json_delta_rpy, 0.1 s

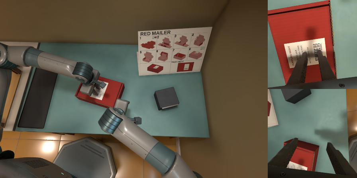R 521 -204 994, 34 5 -94, -93 -14 -34, 80. L 571 11 902, 1 0 -100, -99 -14 -2, 28. Base. Camera 395 -320 1759, 31 15 -94, 44 -90 0

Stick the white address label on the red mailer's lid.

{"left": {"position": {"x": -12.2, "y": 19.3, "z": 10.2}, "rotation": {"roll": 0.3, "pitch": -2.0, "yaw": 0.0}, "grip": 0.23}}
